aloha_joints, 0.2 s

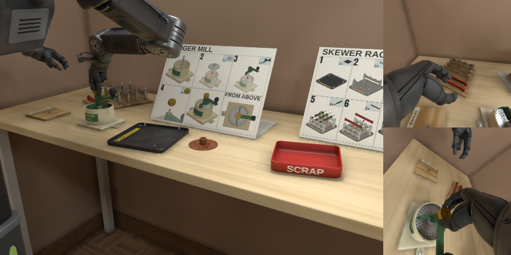R joints 57 27 -80 96 43 -54 28, 512 11 126, 0 0 -100, 71 70 0, 21, tips 10 22 104, 20 56 105, 6 56 105, -9 36 47, -18 35 43. L joints 55 56 -73 92 71 -25 56, 596 196 191, 8 -67 -74, -99 -11 0, 33, tips 13 -17 104, 20 -62 105, 6 -63 105, -8 -34 56, -18 -33 50. Torso joints 904. Base. Camera -610 -636 417, 91 25 -33, 25 -97 -3
[0.968, 0.985, -1.272, 1.610, 1.241, -0.434, 0.976, 0.41, 0.013, -0.017, 0.104, 0.020, -0.062, 0.105, 0.006, -0.063, 0.105, -0.008, -0.034, 0.056, -0.018, -0.033, 0.050, 0.987, 0.469, -1.388, 1.677, 0.754, -0.944, 0.494, 0.26, 0.010, 0.022, 0.104, 0.020, 0.056, 0.105, 0.006, 0.056, 0.105, -0.009, 0.036, 0.047, -0.018, 0.035, 0.043, 0.904, 0.000, 0.000, 0.000]

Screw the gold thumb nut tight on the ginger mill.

[0.968, 0.984, -1.273, 1.608, 1.244, -0.433, 0.973, 0.41, 0.013, -0.017, 0.104, 0.020, -0.063, 0.105, 0.006, -0.063, 0.105, -0.008, -0.034, 0.056, -0.017, -0.032, 0.050, 0.986, 0.464, -1.386, 1.673, 0.751, -0.946, 0.500, 0.08, 0.018, 0.039, 0.099, 0.019, 0.049, 0.103, 0.005, 0.049, 0.102, -0.009, 0.036, 0.047, -0.018, 0.035, 0.043, 0.904, 0.000, 0.000, 0.000]
